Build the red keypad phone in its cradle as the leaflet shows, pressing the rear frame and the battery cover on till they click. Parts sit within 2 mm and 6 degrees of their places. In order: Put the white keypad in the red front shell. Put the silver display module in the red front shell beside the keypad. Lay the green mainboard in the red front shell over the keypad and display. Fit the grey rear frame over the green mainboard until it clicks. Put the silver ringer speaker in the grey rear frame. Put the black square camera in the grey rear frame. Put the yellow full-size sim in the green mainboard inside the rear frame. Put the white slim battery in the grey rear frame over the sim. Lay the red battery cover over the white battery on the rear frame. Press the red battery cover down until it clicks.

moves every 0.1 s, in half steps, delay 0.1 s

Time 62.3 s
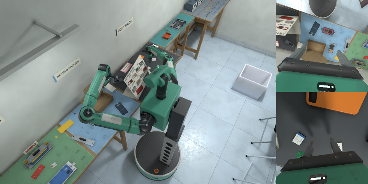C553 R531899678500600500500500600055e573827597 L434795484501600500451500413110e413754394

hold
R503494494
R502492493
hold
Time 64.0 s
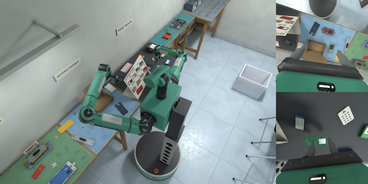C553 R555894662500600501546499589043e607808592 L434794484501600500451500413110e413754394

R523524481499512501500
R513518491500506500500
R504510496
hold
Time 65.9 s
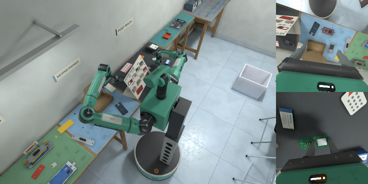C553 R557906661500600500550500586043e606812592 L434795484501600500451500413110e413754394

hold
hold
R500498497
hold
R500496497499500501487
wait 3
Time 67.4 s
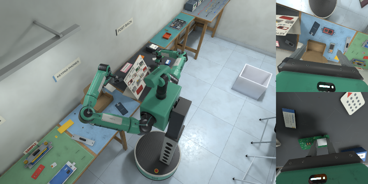C553 R557901659500600500550500587032e608806591 L434795484501600499451500413110e413754394

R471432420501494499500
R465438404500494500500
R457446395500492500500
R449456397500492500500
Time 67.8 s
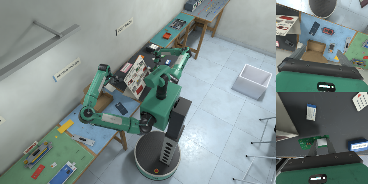C553 R551889644500600500547500588032e613793589 L434795484501600500451500413110e413754394

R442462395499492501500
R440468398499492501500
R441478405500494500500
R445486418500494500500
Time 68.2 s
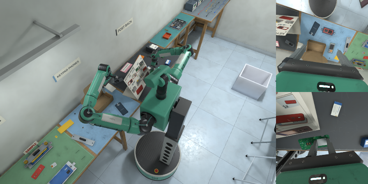C553 R537881620500600500541500591032e615788588 L434795484501600499451500413110e413754394

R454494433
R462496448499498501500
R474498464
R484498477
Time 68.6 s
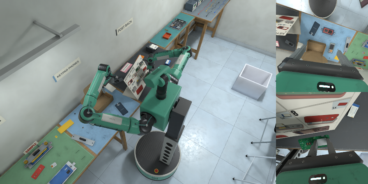C553 R528880607500600500539500592032e613794589 L434795484501600500451500413110e413754394

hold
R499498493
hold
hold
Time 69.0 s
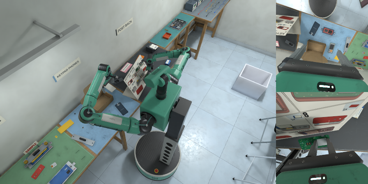C553 R526880605500600500539500592032e612795590 L434795484501600500451500413110e413754394

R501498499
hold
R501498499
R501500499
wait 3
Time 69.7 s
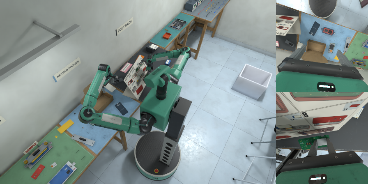C553 R526881606500600500539500592032e612795590 L434795484501600500451500413110e413754394

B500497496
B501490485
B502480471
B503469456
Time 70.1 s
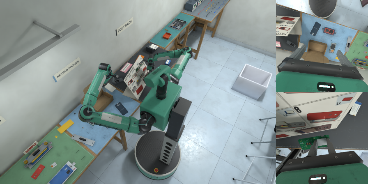C553 R535880609500600500543500590032e621795591 L437795492501600500447501415110e413754404

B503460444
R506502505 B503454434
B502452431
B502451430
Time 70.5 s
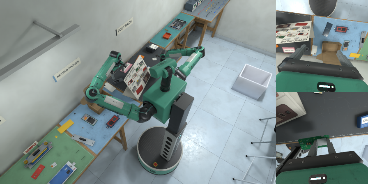C553 R576881627500600499559501581032e656795591 L459795530501600499432500427110e418754446

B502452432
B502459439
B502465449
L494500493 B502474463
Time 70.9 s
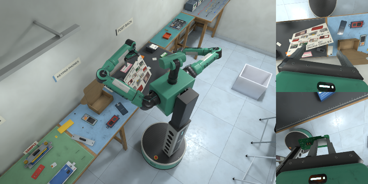C553 R620881635499600499573501569032e692795585 L487794561500600499420500440110e430754486

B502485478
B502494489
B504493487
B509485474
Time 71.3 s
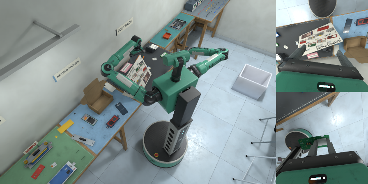C553 R630880635500600500576500565032e701795583 L493795568501600499417500445110e434755497

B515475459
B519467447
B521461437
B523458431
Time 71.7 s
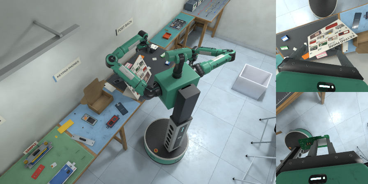C553 R656881639500600500584500555032e715796579 L512795590501600499410500456110e442754521

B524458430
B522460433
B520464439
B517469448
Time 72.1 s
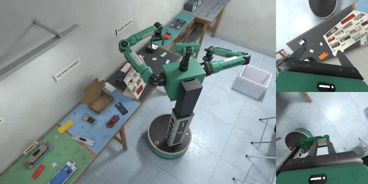C553 R703881636500600500594501534032e750795562 L551795621500600499403500477110e470754574

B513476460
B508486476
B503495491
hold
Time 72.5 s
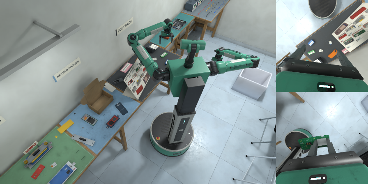C553 R719881632499600500596501527032e760795555 L567795630500600499401500485110e482754589

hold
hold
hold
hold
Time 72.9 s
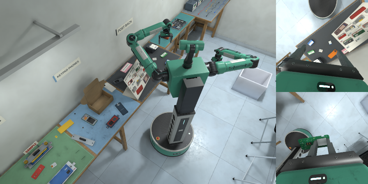C553 R718881632500600500596500527032e759795555 L566795629500600499401500485110e482754589

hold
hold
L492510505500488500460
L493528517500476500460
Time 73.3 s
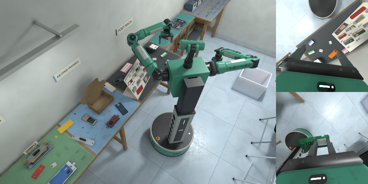C553 R719881632500600500596500527032e760795555 L566795629500600499401500484110e482754589

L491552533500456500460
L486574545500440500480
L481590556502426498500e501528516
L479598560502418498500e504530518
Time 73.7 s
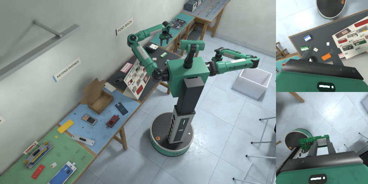C553 R719881632500600500596500527032e760795555 L564811640501600499418500443062e482760592

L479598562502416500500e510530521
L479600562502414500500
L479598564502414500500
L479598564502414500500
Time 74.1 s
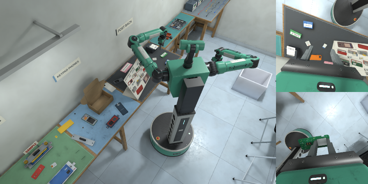C553 R719881632500600500596500527032e759795555 L560830652501600499461500408062e484765596

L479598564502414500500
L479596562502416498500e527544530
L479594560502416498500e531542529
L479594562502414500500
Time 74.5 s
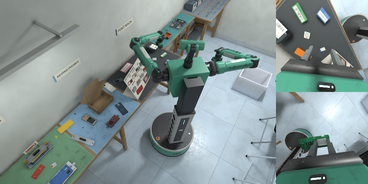C553 R719881632500600500596500527032e760795555 L556851666501600500524499403062e488774602

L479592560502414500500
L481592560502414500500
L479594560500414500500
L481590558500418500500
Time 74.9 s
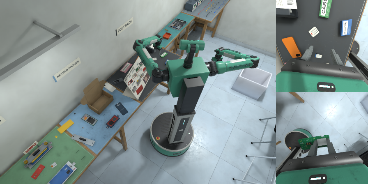C553 R719881632500600500596500527032e760795555 L552874682501600500582499443062e498789610

L481584554502422500500
L482576548502430500500
L485562537502442500500
L490550527502456500500
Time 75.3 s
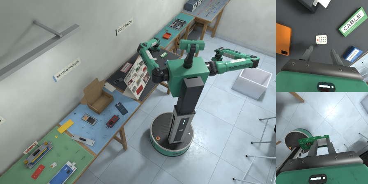C553 R719881632500600500596500527032e760795555 L548891692501600500600499491062e508802613

L493536515502474500500
L496524504500488500500
L498510500500496500500
hold
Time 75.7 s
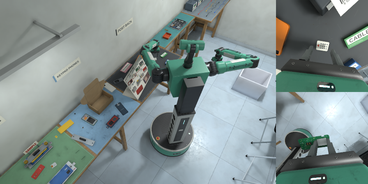C553 R719881632500600500596500527032e760795555 L548897695501600500600499504062e513807614

hold
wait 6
L497496494
hold
L500496496
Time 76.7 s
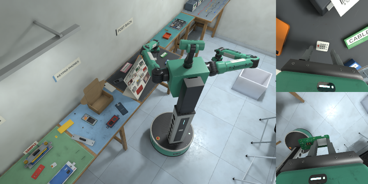C553 R719881632500600500596500527032e760795555 L547897695501600500600499504062e512807614

hold
hold
L502514496
L503530494500498502500
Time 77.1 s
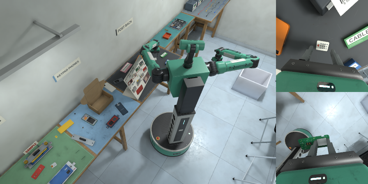C553 R719881632500600500596500527032e760795555 L548897695501600500600499504062e512808614

L503540492
L501540494
L500530496
L500518496
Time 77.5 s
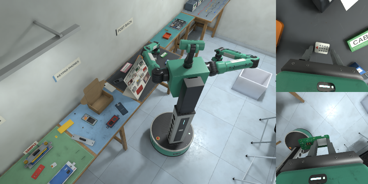C553 R719881632500600500596500527032e760795555 L549905694500600500600500505062e515813614

L498506498
hold
hold
hold
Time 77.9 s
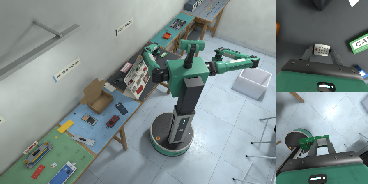C553 R719881632500600500596500527032e760795555 L549907694500600500600500505062e516814614

hold
L498496496
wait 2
L500496498500500500487
hold
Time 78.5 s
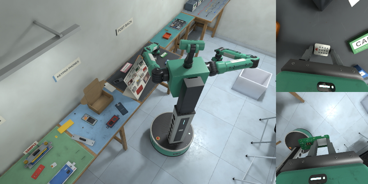C553 R719881632500600500596500527032e760795555 L549907694500600500600500505051e516814614

hold
L498498496
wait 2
L498494496
L499480494
L499464490502504500500e486470501
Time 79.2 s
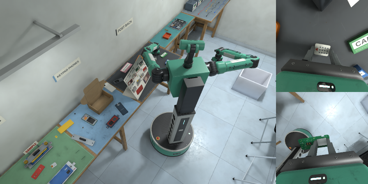C553 R719881632500600500596500527032e760795555 L549906694500600500600500505051e515813614

L503444468502512500500e462444497
L507432441500522500500e441426487
L511430415500534500500
L515432396500544498500
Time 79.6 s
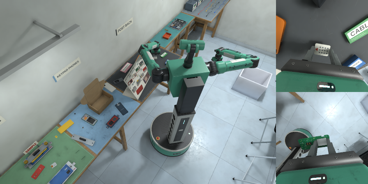C553 R719881632500600500596500527032e760795555 L550894685499600501600501493051e502797612

L516438386498548498500
L514442384498552500500
L514446384498554500500
L516446384498554500500
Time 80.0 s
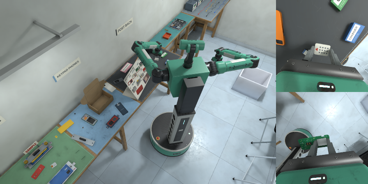C553 R719881632500600500596500527032e760795555 L553882662500600501590501457051e488784604

L516444384498554500500e463452467
L514444382498556500500e467452467
L512446383498556500500
L512446385498554500500
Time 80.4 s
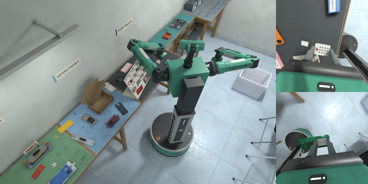C553 R719881632500600500596500527032e760795555 L556870637500600501566501425051e480773596

L509450393498550500500
L506456403498546500500e482470473
L505464421500538500500
L505472437500530500500
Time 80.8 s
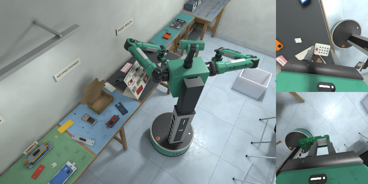C553 R718881632500600500596500527032e760795555 L558860615500600501536501407051e475767590

L500482456498520500500
L498490472498512500500
L499496486
L499498494500502500500
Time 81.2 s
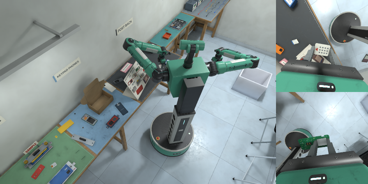C553 R719881632500600500596500527032e760795555 L558857607500600501523500403051e474766588

hold
hold
B498502502
B493509507
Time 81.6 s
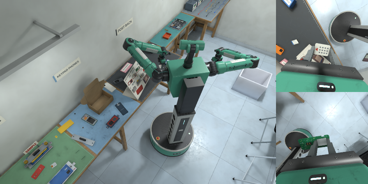C553 R719881632500600500596500527032e759795555 L558857607500600500523500403051e473766588

B485519515
B476530522
B469538529
R494492492 B464543534
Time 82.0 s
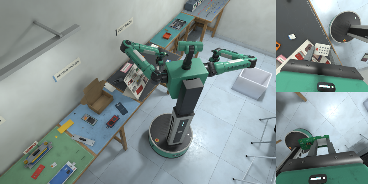C553 R704881629499600500595501532032e746795553 L545857596500600500528500404051e458766568

B460547538
B460548538
B460549539
B462545537
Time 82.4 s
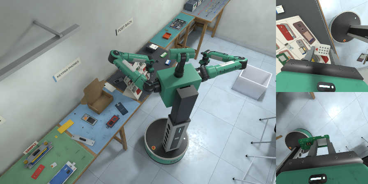C553 R677881621500600500591500541032e729795550 L522857572500600500537500407051e441766541

B466540532
B472533527
B480525520
B488515512
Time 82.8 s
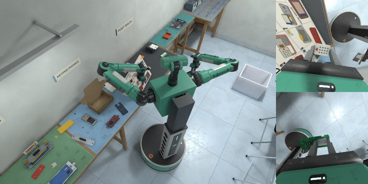C553 R648880608500600500586500550032e707796545 L499857544500600501547501412051e422766503

B495507505
B497508506
B493518512
B487531519
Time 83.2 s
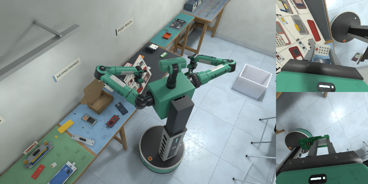C553 R644881608500600500585500552032e704796544 L496857540500600500548500413051e420766498

B482542526
B479550532
B476556536
B475557537
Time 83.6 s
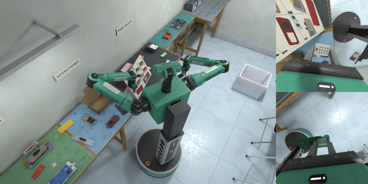C553 R615880597500600500580500559032e678795539 L474857516500600501556500417051e400766464

B475557537
B476556536
B478550532
B481544529
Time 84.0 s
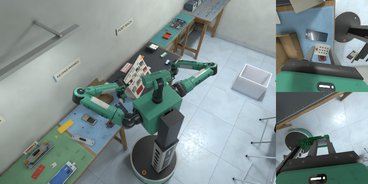C553 R583881582500600500574500568032e652795531 L451857487500600500565500424051e384766428

B485534523
B491522515
B496510507
hold
